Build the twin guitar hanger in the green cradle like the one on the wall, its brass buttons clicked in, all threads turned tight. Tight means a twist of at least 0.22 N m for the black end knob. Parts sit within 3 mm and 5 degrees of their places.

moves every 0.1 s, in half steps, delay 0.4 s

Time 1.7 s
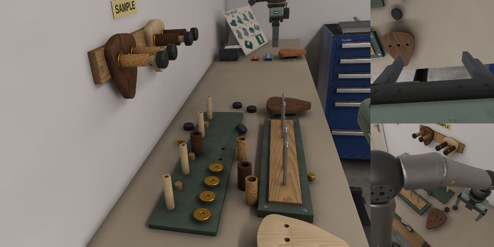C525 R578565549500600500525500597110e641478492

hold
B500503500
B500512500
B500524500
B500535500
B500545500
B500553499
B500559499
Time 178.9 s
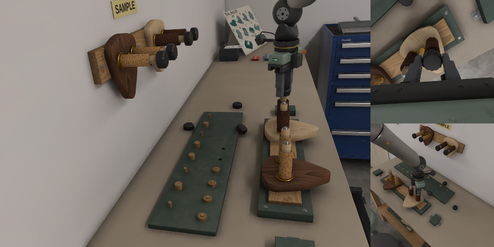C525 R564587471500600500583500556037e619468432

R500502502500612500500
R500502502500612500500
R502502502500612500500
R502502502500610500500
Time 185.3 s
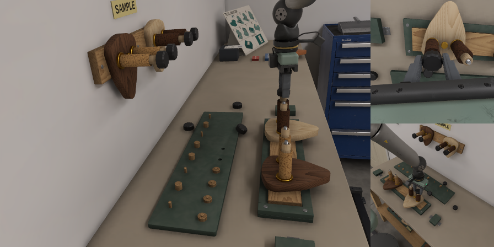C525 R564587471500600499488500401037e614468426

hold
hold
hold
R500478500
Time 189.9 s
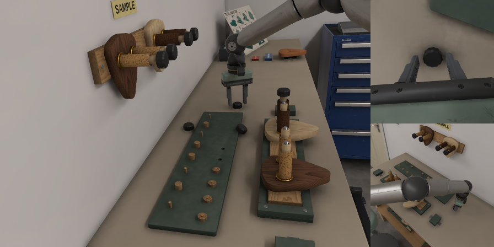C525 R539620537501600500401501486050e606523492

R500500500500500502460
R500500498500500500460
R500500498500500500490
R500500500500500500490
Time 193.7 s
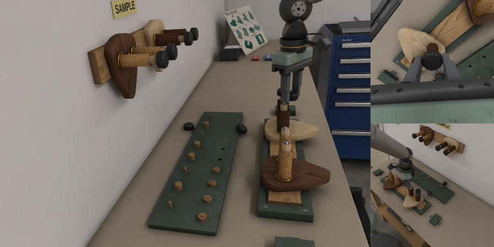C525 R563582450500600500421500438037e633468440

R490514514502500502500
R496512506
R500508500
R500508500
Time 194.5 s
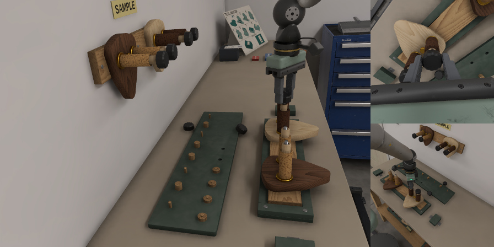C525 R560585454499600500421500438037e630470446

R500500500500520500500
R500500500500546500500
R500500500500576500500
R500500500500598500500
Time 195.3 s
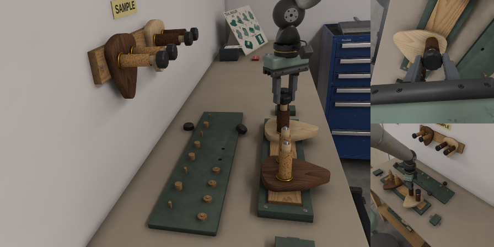C525 R560585455500600500401500487037e628468440

R502500500500610500500
R502500500500610500500
R500500500500610500500
R500500500500610500500
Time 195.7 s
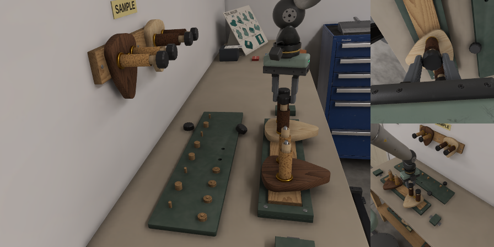C525 R560586454500600501425499566037e625467435

R500500500500610500500e496500496
R500500500500610500500
R500500500500610500500
R500500500500610500500
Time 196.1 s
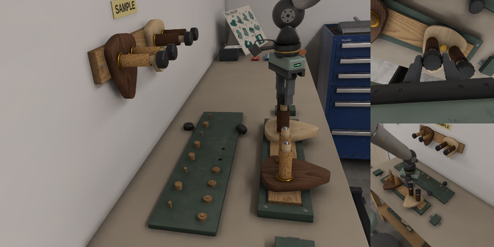C525 R560586454500600500499500600037e623467431

R500500500500610500500
R500500500500608500500
R500500500500610500500
R500500500500610500500
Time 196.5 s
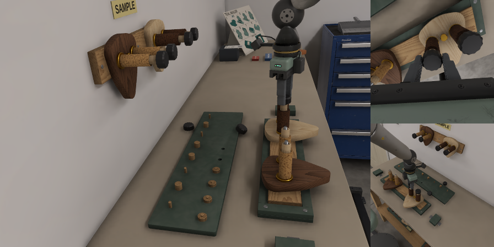C525 R560586454501600500574500567037e622466430

R500500500500610500500
R500500500500610500500
R500500500500610500500
R500500500500610500500
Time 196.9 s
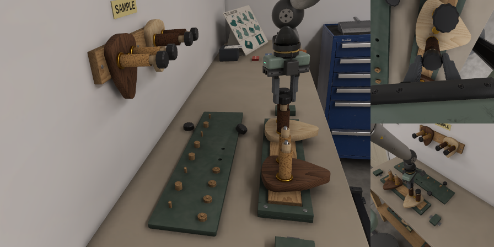C525 R560586454500600500599500489037e621466427

R500502500500610500500
R500502500500606500500e500500500
R500500500500588500500
R500500500500566500500
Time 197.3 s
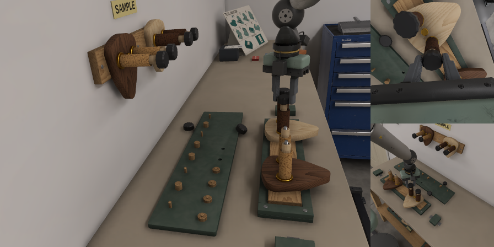C525 R560586454500600499558500419037e620466425

R500500500500536500500
hold
hold
R500500500500480500510
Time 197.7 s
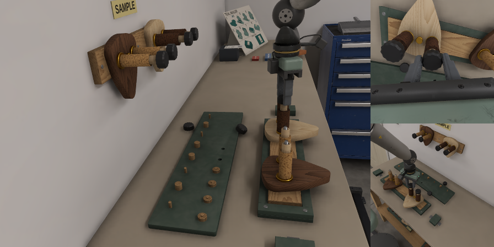C525 R560586454500600500495500400037e620466425

R502500500500454500500
R502500500500422500500
R500500500500398500500
R500500500500390500500
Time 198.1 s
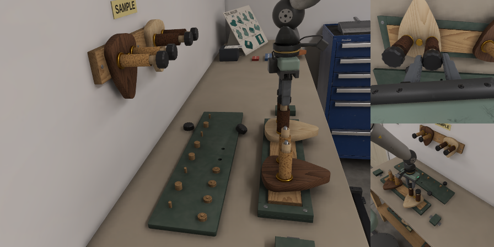C525 R560586454500600500496500400039e620466425

R500500500500388500500
R500500500500386500500
R500500500500386500500
R500500500500386500500
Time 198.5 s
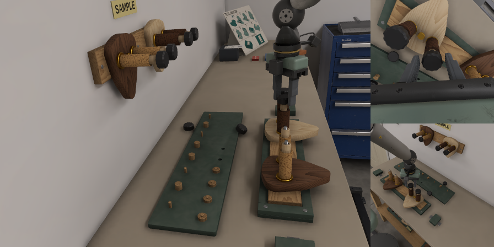C525 R560586454500600500553500415047e620466426

R500500500500386500500e508500514
R500500500500388500500
R500500502500388500500
R498500500500386500500
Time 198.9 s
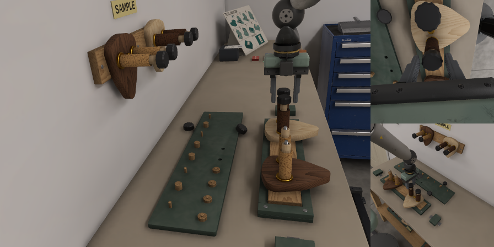C525 R560586454500600500600500497047e621466427

R500500500500386500500
R500500500500386500500
R500500500500388500500
R500500500500388500500e510502516
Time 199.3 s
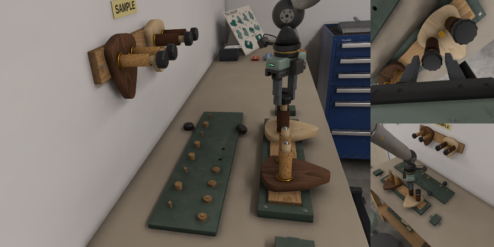C525 R560586454500600500567500574047e622466430

R500500500500386500500
R500500500500386500500
R500500498500386500500
R502500500500388500500
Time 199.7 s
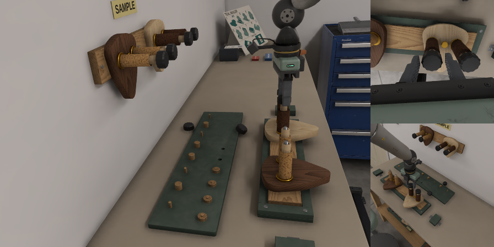C525 R560586454500600500497500600047e623467431

R500500500500388500500e512506526
R500500500500388500500
R500500502500386500500
R500500500500386500500
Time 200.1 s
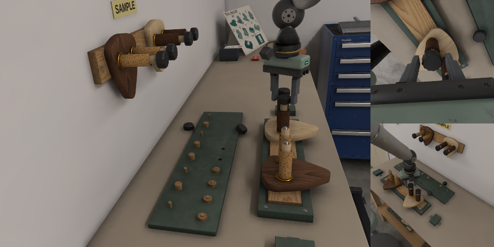C525 R560586454500600500415500553047e625467436

R500500500500386500500
R500502500500388500500
R500502500500392500500e519520550
R500500500500410500500
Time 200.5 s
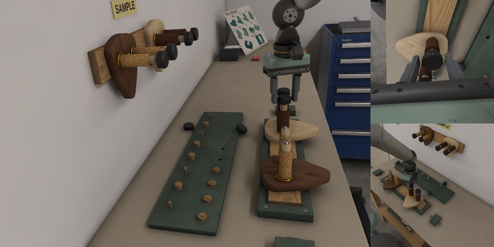C525 R560586454500600500405500470047e628469442

R500500500500438500483
R500500498500486500500
R500500500498534500500
R500500500500574500500
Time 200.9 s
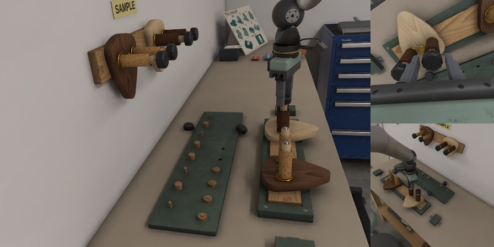C525 R560586454500600500449500414047e631472450

R500500500500602500500
R500500500500612500500
R500500500500614500490
R500500500500614500500
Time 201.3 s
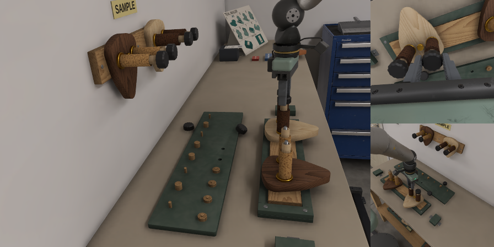C525 R560586454500600500439500420037e631472450

R500500500500612500500
R500500500500612500500
R500500500500614500500
R500500500500614500500
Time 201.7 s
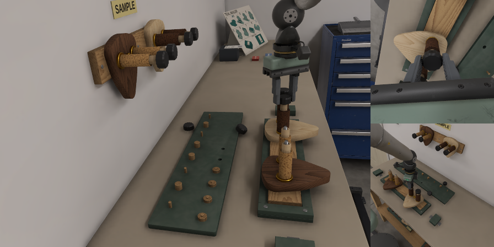C525 R560586454500600500400500495037e627469440

R500500500500612500500
R500500500500612500500
R500500500500614500500e496498492
R500500500500614500500
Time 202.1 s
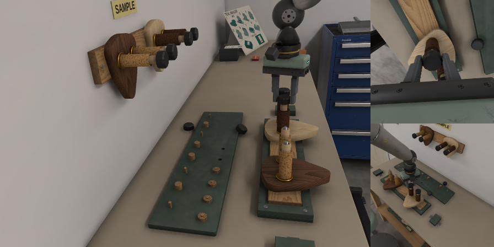C525 R560586454500600500432500573037e625467434

R500500500500614500500
R500500500500612500500
R500500500500612500500
R500500500500614500500
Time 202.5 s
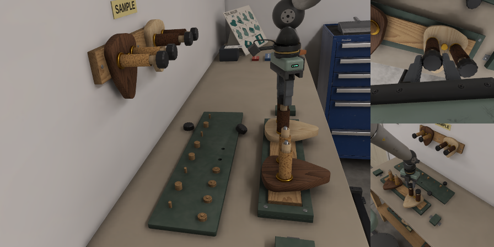C525 R560586454500600500512500599037e623467432

R500500500500614500500
R500500500500614500500
R500500500500614500500
R500500500500612500500
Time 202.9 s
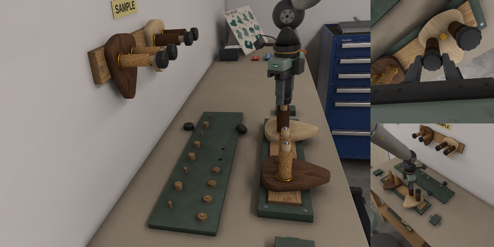C525 R560586454500600500583500555037e622466429

R500500500500612500500
R500500500500614500500
R500500500500614500500e500500500
R500500500500614500500
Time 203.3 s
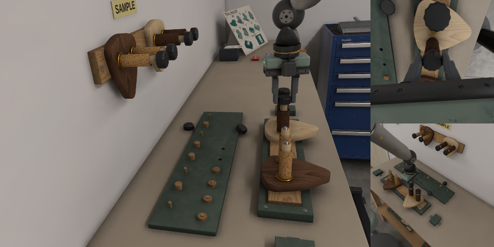C525 R560586454500600500596500472037e621466427

R500500500500610500500
R500500500500590500500
R500500500500566500500
R500500500500536500500
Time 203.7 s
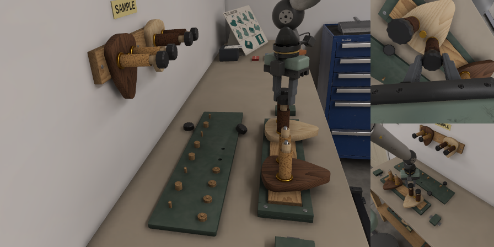C525 R560586454500600500540500408037e620466426

hold
hold
R500500500500478500510
R500500500500452500500
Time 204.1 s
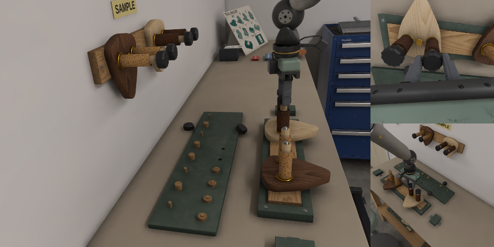C525 R560586454500600500490500400037e619466425

R500500500500424500500
R500500500500400500500
R500500500500388500500
R500500500500386500500
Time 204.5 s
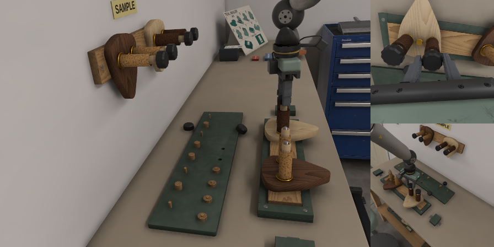C525 R560586454500600500507500400047e620466425

R500500500500386500500
R500500500500386500500
R500500500500386500500
R500500500500386500500e506502516
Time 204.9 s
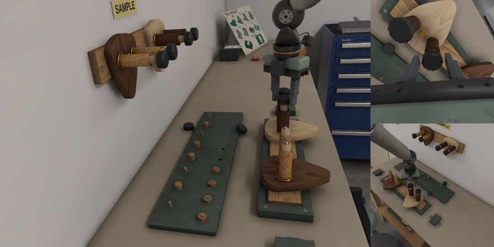C525 R560586454500600500578500437047e620466426

R500500500500388500500
R502500502500388500500
R500500498500386498500
R500500500500386498500
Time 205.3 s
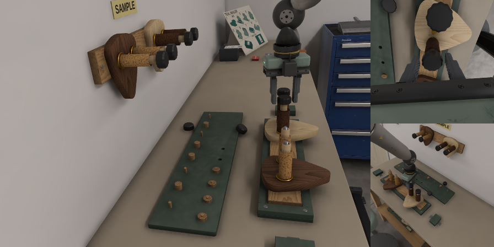C525 R560586454500600500598500519047e621466428

R500500500500386500500
R500500500500386500500
R500500500500386500500
R500500500500386500500e510504520
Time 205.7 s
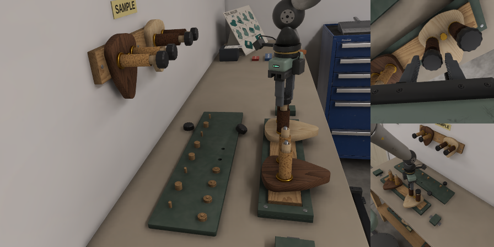C525 R560586454500600500549500587047e622467430

R500500500500388500500
R500500502500388500500
R500500500500386500500
R500500500500386500500
